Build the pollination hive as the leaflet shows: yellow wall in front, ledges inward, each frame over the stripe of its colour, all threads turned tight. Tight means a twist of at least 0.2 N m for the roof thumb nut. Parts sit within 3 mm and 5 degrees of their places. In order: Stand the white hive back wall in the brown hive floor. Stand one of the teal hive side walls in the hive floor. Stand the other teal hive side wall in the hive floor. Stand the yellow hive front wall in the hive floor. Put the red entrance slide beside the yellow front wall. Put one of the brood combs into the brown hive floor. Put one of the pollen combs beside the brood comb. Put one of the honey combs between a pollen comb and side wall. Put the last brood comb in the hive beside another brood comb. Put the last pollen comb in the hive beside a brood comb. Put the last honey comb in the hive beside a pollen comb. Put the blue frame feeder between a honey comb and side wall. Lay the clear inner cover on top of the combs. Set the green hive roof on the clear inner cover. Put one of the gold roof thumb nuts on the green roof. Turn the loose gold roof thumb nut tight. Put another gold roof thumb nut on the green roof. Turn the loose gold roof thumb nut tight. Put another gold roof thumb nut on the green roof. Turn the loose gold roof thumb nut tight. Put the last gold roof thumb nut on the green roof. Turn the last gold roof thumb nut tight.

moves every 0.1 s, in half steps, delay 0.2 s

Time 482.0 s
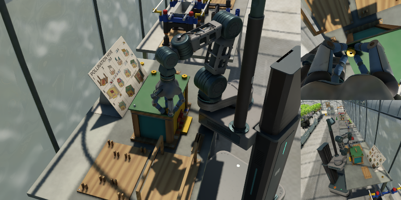C539 R509713498500600500465500593036t500473657i528500657m500527658r473500657e570635534

R500498500500380500500
R500498500499380498500
R500500500499380498500
R501500502500380500500
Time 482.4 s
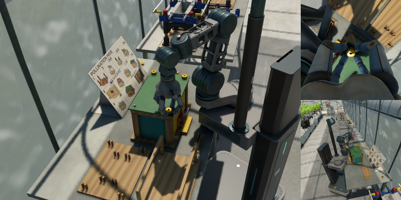C539 R509713498500600500405500532036t500473657i528500657m500527658r473500657e566634540

R501500502500382500500
R500500500500382500500
R500500500500380500500
R500500500500380500500
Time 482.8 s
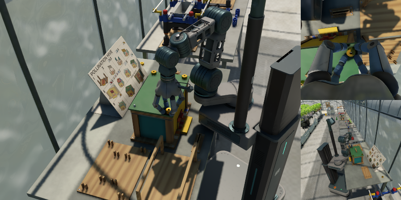C539 R509713498500600500415500448036t500473657i528500657m500527658r473500657e562634545

R500498500500380500500
R500498500500380500500
R500500500500380500500
R500500500500380500500
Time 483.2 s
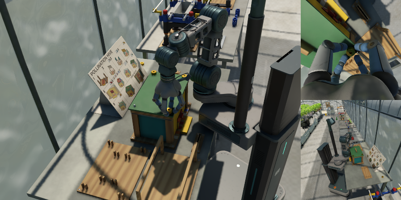C539 R509713498500600500487500401036t500473657i528500657m500527658r473500657e559633548

R500500500500380500500
R500500500500380500500
R500500500500380500500
R501500502500380500500
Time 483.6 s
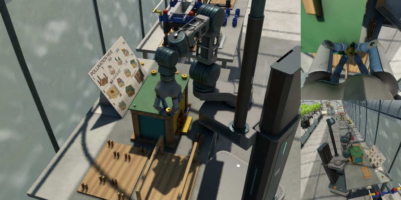C539 R509713498500600500568500427036t500473657i528500657m500527658r473500657e557633550

R500498500500380500500
R500498500500380500500
R500500500500384500500t500505500i496500500m500494500r506500500
R501500502500402500500t500511500i489500500m500488500r512500500
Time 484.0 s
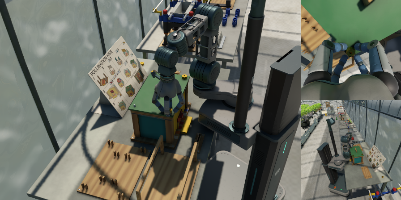C539 R509713498500600500600500506036t500473657i528500657m500527658r473500657e555633551

R501500502498428501500t500511500m500488500r512500500
R500500500498460501500t500511500i489500500m500489500r511500500
R500500500t500502498i498500498m500495497r504500497
Rt500507495i491500494m500488492r511500493
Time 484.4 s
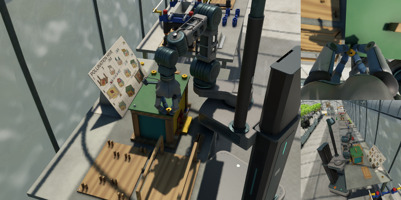C539 R509713498500600500582500557022t500480659i521500658m500521659r480500659e555633552

Rt500511492i484500490m500481488r518500489
R500500500500500500500t500512494i483500491m500480489r519500490
Rm500481490
R500498500500514500500
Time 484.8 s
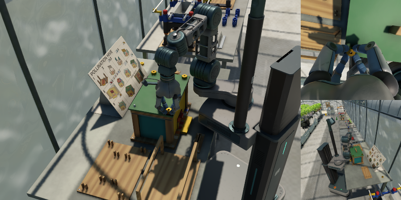C539 R509713498500600500581500558021t500480657i520500657m500520658r481500657e554633552

R500498500500540500500
R500498500500570500500
R500498500500598500500
R500498500500614500500
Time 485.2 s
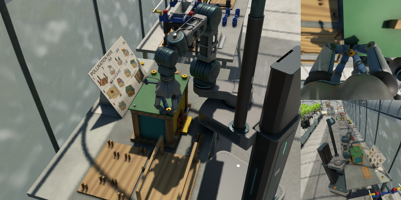C539 R509713498500600500594500534021t500480657i520500657m500520658r481500657e555633552

R500498500500618500500
R500498500500620500500e513502488
R500498500500620500500
R502498499502620499500
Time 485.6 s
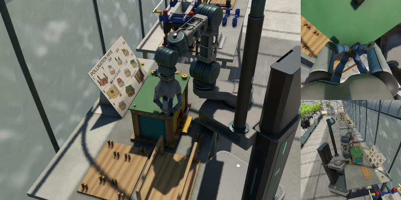C539 R509713498500600499587500451021t500480657i520500657m500520658r481500658e556633551

R502498499502618499500
R502498499500618500500
R502498499500618500500
R500498500500620500500
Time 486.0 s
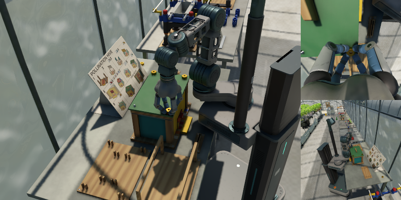C539 R509713498500600500519500402021t500480657i520500657m500520657r481500657e559633549

R502498499500620500500
R502498499500620500500
R500498500499618498500
R502498499500618500500
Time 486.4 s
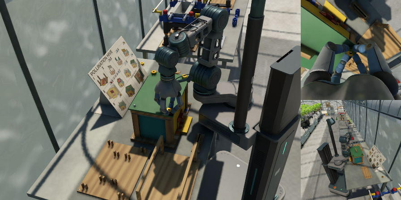C539 R509713498500600500436500423021t500480657i520500657m500520657r481500658e561634546

R502498499500618500500
R500498500500620500500
R500498500500620500500
R500498500500618500500e523504471
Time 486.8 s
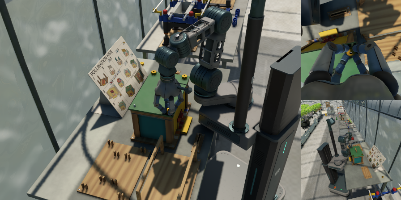C539 R509713498500600500400500499021t500480657i520500657m500520657r481500658e564634543

R500498500500618500500
R500496500500620500500
R500496500500620500500
R499498498501618502500
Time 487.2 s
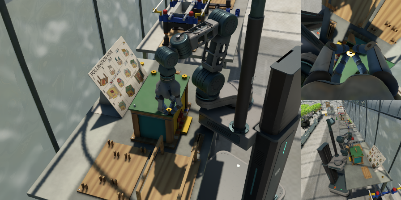C539 R509713498501600500435500576021t500480657i520500657m500520657r481500658e569635536

R500496500501618502500
R500496500501620502500
R500498500500620500500
R500496500500606500500t500506497i492500496m500490495r509500495
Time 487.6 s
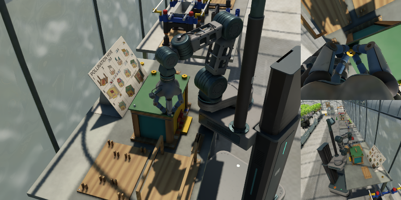C539 R509713498500600500517500599021t500480657i520500657m500520657r481500658e572635530

R500496500500586500500t500499500i501500500m500500501r499500500
R500496500501542502500t500498500i502500500m500502500r498500500
R500498500501486502500t500496500i504500500m500504500r496500500
R500498500500436500500t500494500i506500500m500506499r493500500
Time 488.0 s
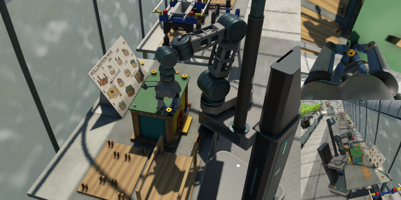C539 R509713498500600500569500572024t500478657i522500657m500522658r478500658e575635525

R500500500500402500500i506500500m500506499
R501500502500386500500i503500500m500504499r496500499
R501500502500382500500r499500500
R500500500500380500500
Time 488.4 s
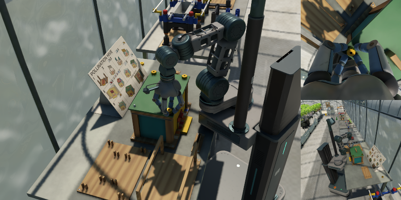C539 R509713498500600500514500599036t500473657i528500657m500527657r472500658e573635530

R500500500500380500500
R500500500500382500500
R500500500499382498500
R500500500499380498500
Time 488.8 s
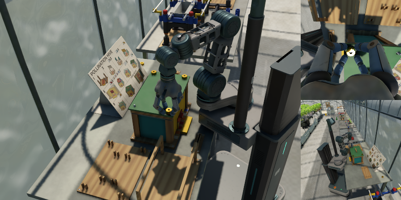C539 R509713498499600500433499574036t500472657i528500657m500528657r472500658e569635537

R501500502500380500500
R501500502500382500500
R500500500500382500500
R500500500500382500500
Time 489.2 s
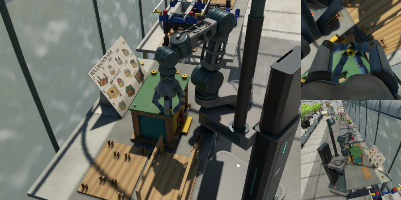C539 R509713498500600500400500496036t500472657i528500657m500528657r472500658e565634542

R500500500500382500500
R500500500500382500500
R500500500500380500500
R500498500500380500500
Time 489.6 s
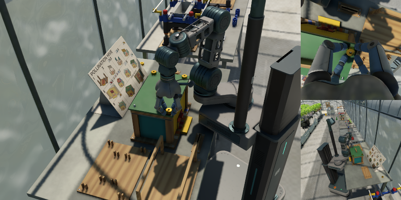C539 R509713498500600500439500421036t500472657i528500657m500528657r472500658e561634546

R501498502500382500500
R501500502500382500500
R500500500500380500500
R500500500500380500500
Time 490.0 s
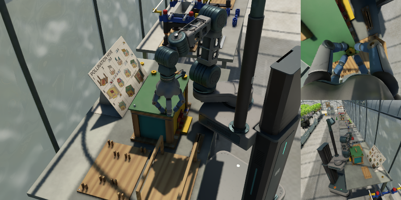C539 R509713498500600500522500402036t500472657i528500657m500528657r472500658e558633549

R500500500500382500500
R500500500500382500500
R500500500500382500500
R500500500500380500500
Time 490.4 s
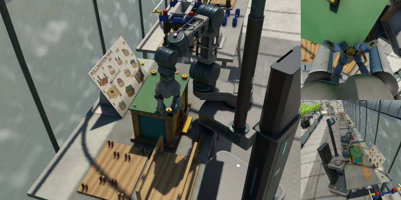C539 R509713498500600500589500454036t500472657i528500657m500528657r472500658e556633551

R501500502498380501500
R500498500498392501500t500512500i489500501m500489501r513500500
R502500499500414500500
R502500499500444500500t500513499i489500500m500489500r513500499
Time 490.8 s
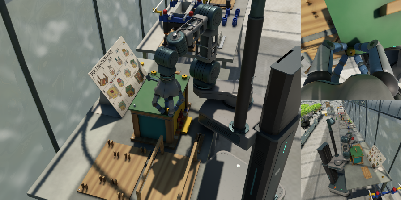C539 R509713498500600500593500537033t500474658i526500657m500527657r474500658e555633552

R500500500500474500500t500502499i498500499m500497499r503500499
Rt500506496i491500494m500492495r509500494
Rt500511493i484500491m500485491r516500490
Rt500513492i480500489m500481489r520500488
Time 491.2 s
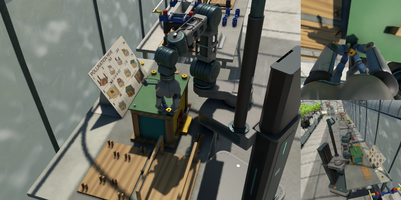C539 R509713498500600500580500559022t500480658i521500658m500521658r480500659e554633552

R501500502500516500500t500520489i471500483m500471483r530500482
R501498502500540500500t500528482i459500470m500460470r541500469
R501498502500570500500t500529482i459500469m500460470r542500468
R500498500500598500500
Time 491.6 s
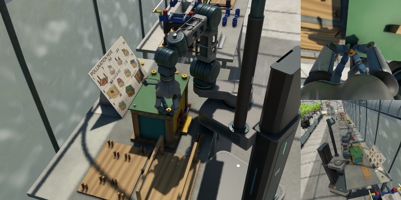C539 R509713498500600500588500548020t500481657i520500657m500520657r481500657e555633552

R502498499500614500500t500528482m500460470
R502498499501618502500
R502498499501620502500
R502498499500620500500
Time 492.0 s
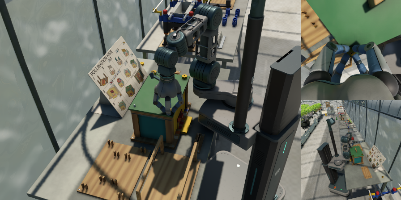C539 R509713498500600500596500473019t500481657i520500657m500519657r481500657e556633551

R502498499500620500500e513500488
R502498499500620500500
R502498499500620500500
R502496499500618500500
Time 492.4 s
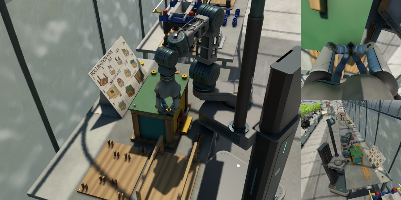C539 R509713498500600500540500408019t500481657i519500657m500519657r481500657e558633549

R502496499500618500500
R502496499500620500500
R502496499500620500500
R501496497500618500500
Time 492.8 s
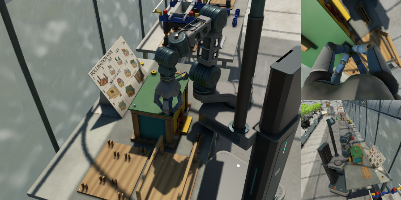C539 R509713498500600500455500411019t500481657i519500657m500520657r481500657e560633547

R499496498500618500500
R499496498500620500500e521504476
R499496498500620500500
R499496498498620501500
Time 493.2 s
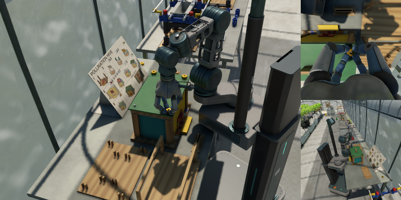C539 R509713498500600500403500477019t500481657i519500657m500519657r481500657e563634543

R499496498498620501500
R499496498500620500500
R499496498500618500500
R500496500500618500500
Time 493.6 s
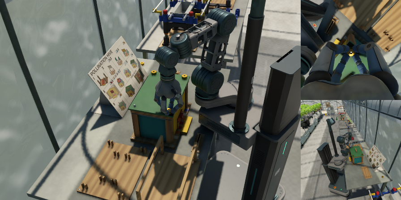C539 R509713498500600500420500560019t500481656i519500657m500520657r481500657e567635538

R500496500500620500500
R500496500500620500500
R500496500501620502500
R500496500501620502500
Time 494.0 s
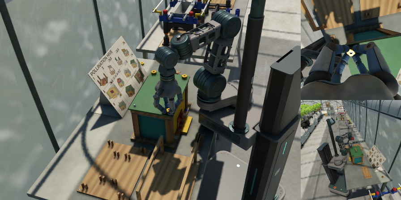C539 R509713498501600500495500600019t500481656i520500657m500520657r481500657e571635532

R500496500500608500500t500515493i477500487m500477487r523500487
R500496500500586500500t500499500i499500500m500499500r499500500
Rt500498500i502500500m500502500r498500500
R500496500501484502500t500496500i504500500m500504500r496500500
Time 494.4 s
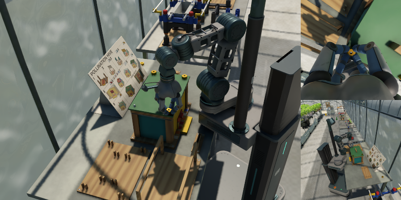C539 R509713498500600500566500575021t500481657i520500657m500520657r481500658e574635526

R501498502500434500500t500494499i506500499m500506499r493500499
R501498502500400500500t500494500i506500499m500506499r493500499
R500500500500384500500i504500500m500504500r495500500
R500500500500380500500r498500500
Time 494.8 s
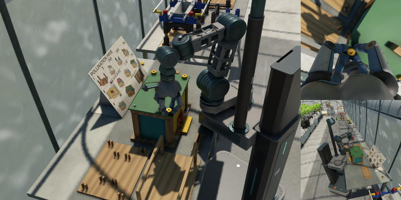C539 R509713498500600500535500594033t500474657i526500657m500526657r474500657e573635529

R500500500500378500500
R500498500500378500500
R501498502499378498500m500499500
R501500502499378498500
